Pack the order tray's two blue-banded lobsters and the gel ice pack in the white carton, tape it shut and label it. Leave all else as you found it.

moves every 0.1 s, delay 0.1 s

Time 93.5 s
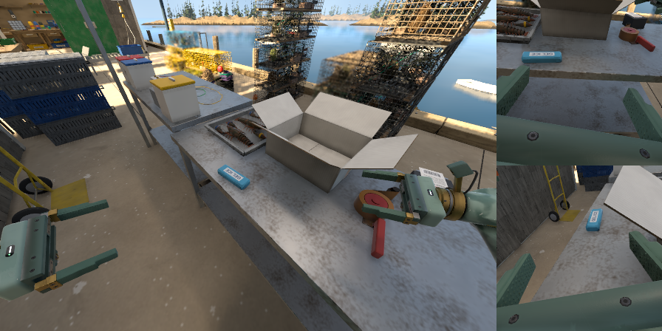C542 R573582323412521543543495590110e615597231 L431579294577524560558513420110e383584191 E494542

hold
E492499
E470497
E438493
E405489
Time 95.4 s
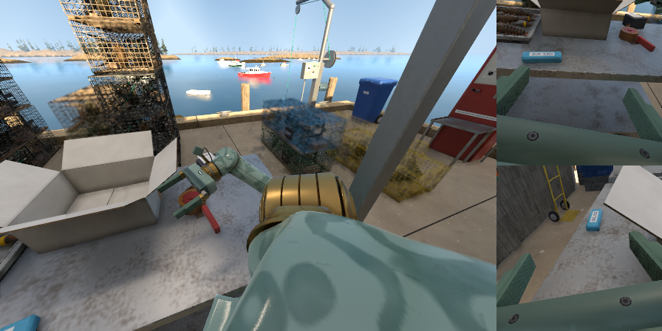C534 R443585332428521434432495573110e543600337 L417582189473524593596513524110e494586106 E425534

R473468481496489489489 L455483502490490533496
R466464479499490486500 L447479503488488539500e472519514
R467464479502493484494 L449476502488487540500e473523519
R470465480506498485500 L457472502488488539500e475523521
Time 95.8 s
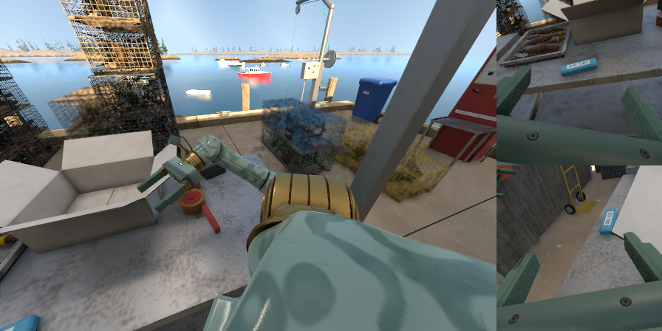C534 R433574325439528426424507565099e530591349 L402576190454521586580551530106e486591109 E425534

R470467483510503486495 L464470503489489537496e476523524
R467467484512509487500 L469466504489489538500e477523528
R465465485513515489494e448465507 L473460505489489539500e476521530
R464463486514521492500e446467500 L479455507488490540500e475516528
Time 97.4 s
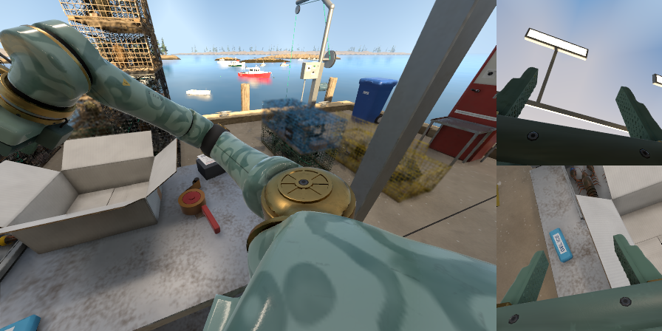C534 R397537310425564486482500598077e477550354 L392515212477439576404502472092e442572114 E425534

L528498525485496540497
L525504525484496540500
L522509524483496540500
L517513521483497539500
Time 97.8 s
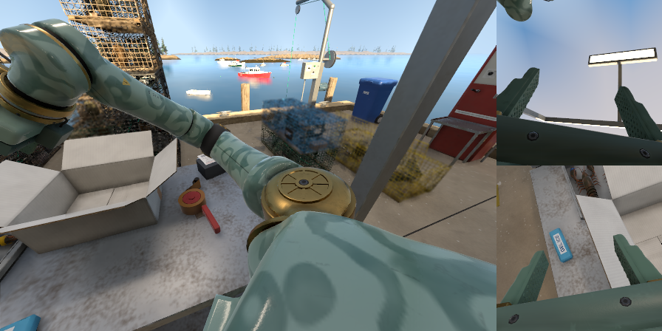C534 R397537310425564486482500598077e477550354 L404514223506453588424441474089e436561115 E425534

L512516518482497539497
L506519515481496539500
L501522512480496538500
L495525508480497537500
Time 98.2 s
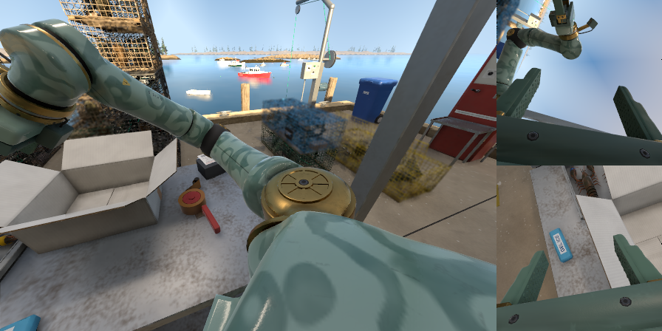C534 R397537310425564486482500598077e477550354 L409521231519487597473404492086e431550117 E425534

L489526504479496537496
L482524499477495537500
L477520494477494535500
L472516488476494535500
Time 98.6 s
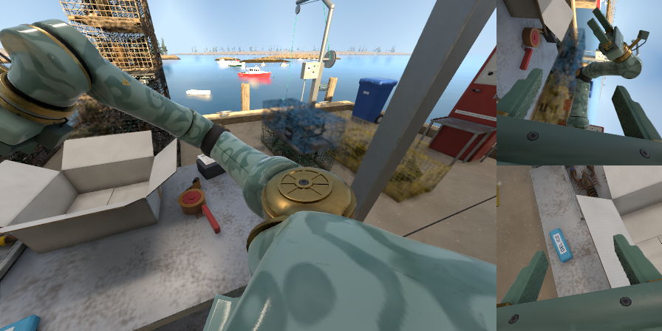C534 R397537310425564486482500598077e477550355 L404532233510527596527407524082e429539119 E425534

L467512483475493534497
R500500500500501500500 L461506477474491533500
L457502471473490532500e505471504
R501499499500500500500 L455499468473489532500
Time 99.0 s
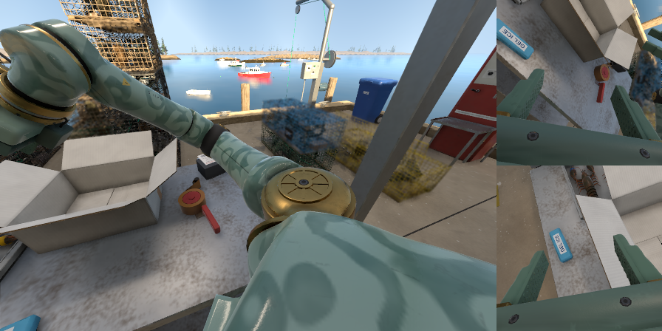C534 R397537310425564486482500598077e477550354 L392538227483555582560440553079e430528120 E425534

L456496467474489532500
L470496478482493521500
L489498491492497508497
L499500499498499502497
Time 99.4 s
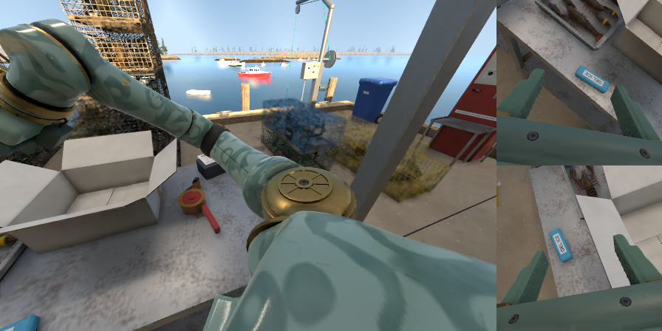C534 R397537310425564487483500598077e477550354 L372537213443564551565498576079e432520121 E425534

hold
hold
hold
E505501
E524502
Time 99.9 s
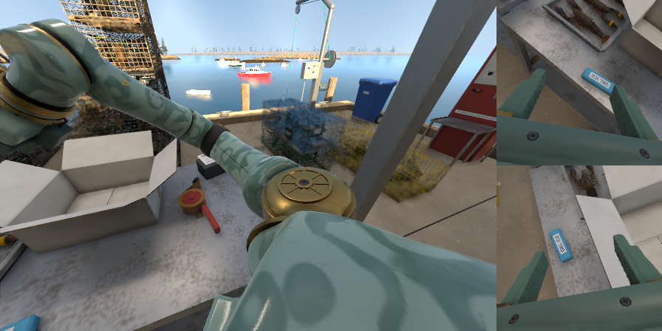C534 R397537310425564487483500598077e477550354 L371537213441564549564500577076e432519122 E425534

E554504
E588507
E616509
E632511
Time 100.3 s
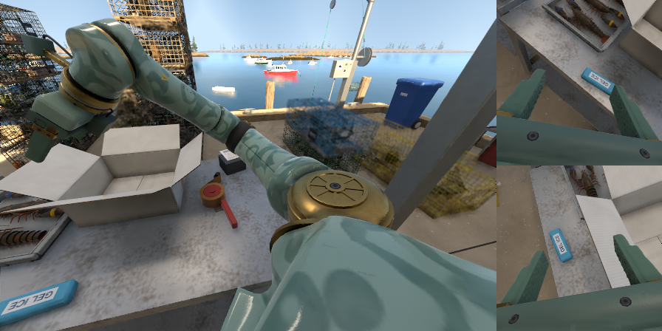C535 R414537328423564501502500600077e501549357 L371537238452564559578500563076e412519137 E436535

E636511
E625510
E602508
E568506
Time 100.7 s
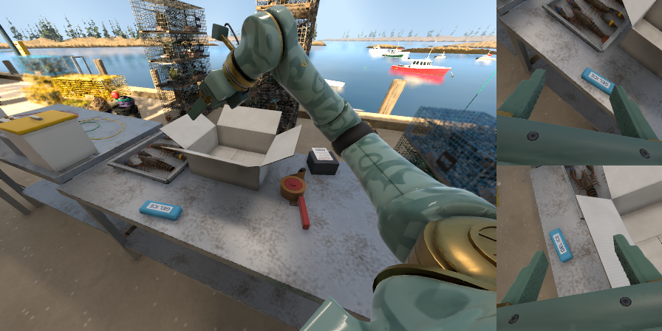C538 R481536359436564543556500583077e569549336 L395536308492564576599500511076e376518200 E469538

hold
hold
hold
hold
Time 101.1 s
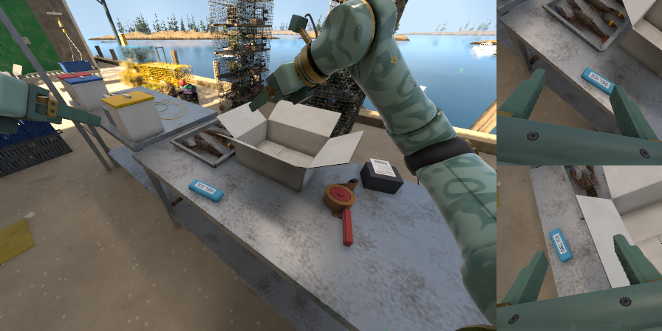C539 R511535361448564556573500568077e592548318 L416535330509564576599500488076e372518230 E483539

hold
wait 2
R500503500 L500503500e499507503
R500510501e505503500 L500510501e497520507
R500518502e508507501 L499519502499500500500e495531510
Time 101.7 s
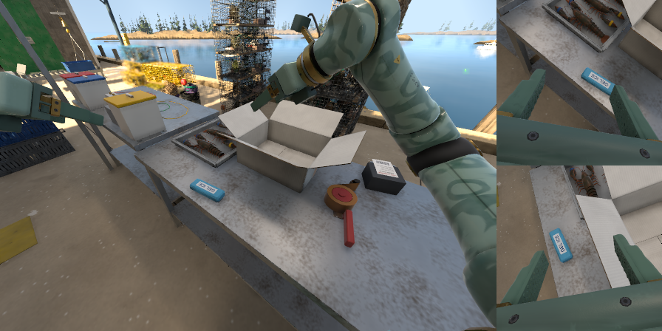C539 R511536361448564556574500568077e592548318 L416535330510564576599500487076e372519231 E483539

R500523501499500500500e507514503 L499524501e494537511
R500527500e506519503 L500527501e494540510
R500523500e505518503 L500523500e495534508
R500518499e503515504 L501518499500500499500e496527507
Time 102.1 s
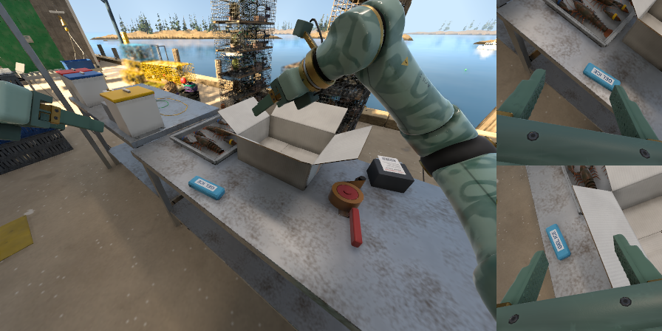C539 R512537358448565556574501568077e597547315 L417537328510565575599500487076e370527232 E483539

R501517499e503515505 L501517499e496526507
R501519500e503517505 L500519499e496528508
R500519500e502518506 L500520500e496529508
R500518498e502517506 L501518499e496529509
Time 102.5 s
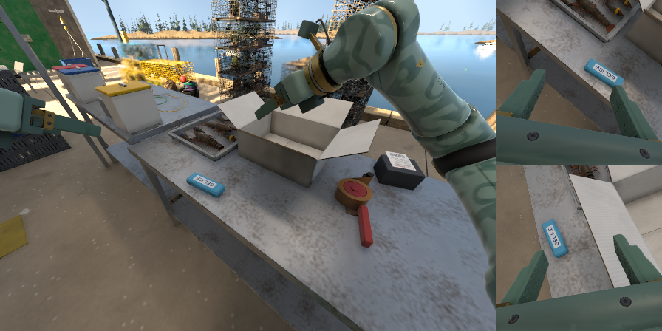C539 R514538354448565556574501568077e600544312 L419538323510565575599499487076e370529230 E483539

R501514497e502515506 L501514497e497529511
R501507497501500500500e501509505 L501507497501500501500e498522509
R501500498 L501501498e500510506
hold
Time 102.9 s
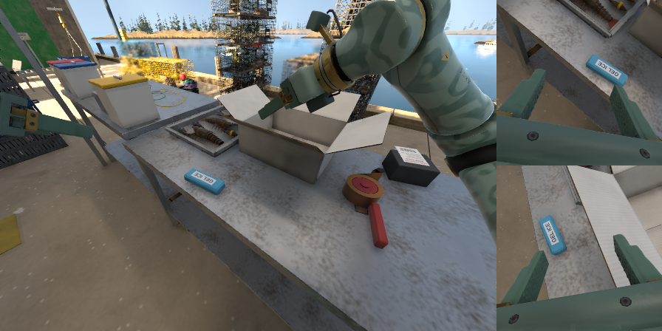C539 R515535348448565556574500568077e602541310 L420535317510565576599500487076e370532229 E483539

hold
L500501500
hold
R500500499
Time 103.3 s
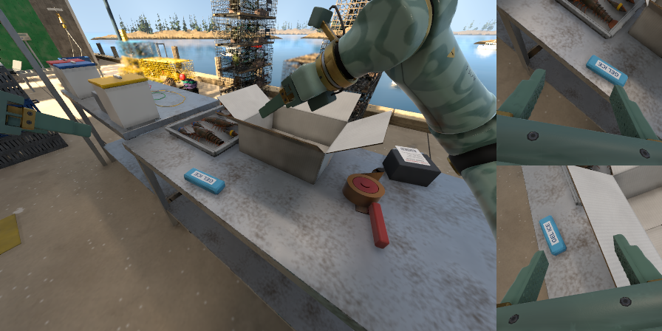C539 R516534348448564557574500568077e602541310 L420534317510564576599500487076e370532230 E483539

B501502497
B503504494
B505506491
B506507488
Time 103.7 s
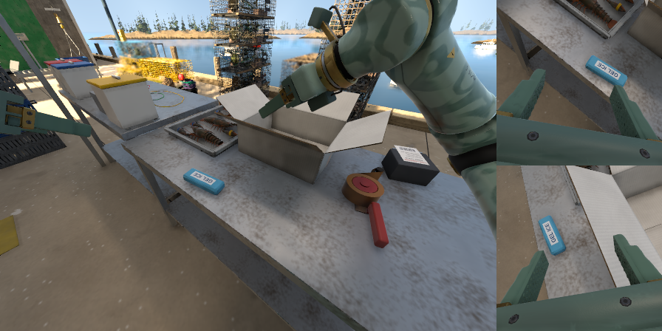C539 R516534348448564556574500568077e602541310 L420534317510564576599500487076e370532230 E483539

B508509485
B510512482
B511514479
B512515476
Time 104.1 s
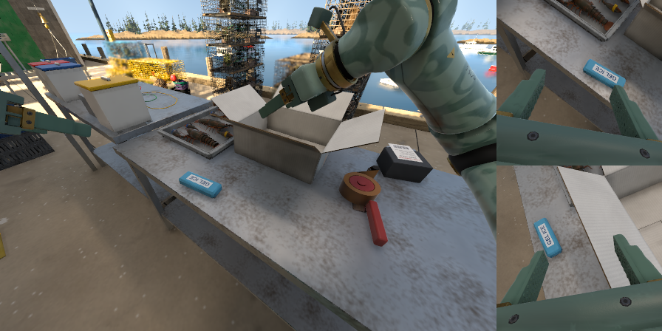C539 R516534348448564556574500568077e602541310 L420534317510564576599500487076e370532230 E483539

B514517474
B515519472
B516520469
L500500499 B518521466
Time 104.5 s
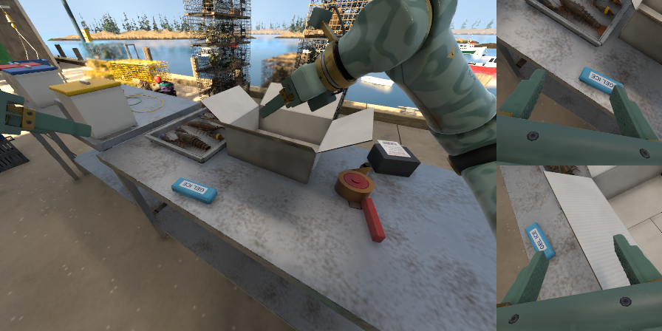C539 R516534348448564556574500568077e602541309 L420534317510564576599500487076e369532232 E483539

B519522464
B520524463
B521525461
B522526459
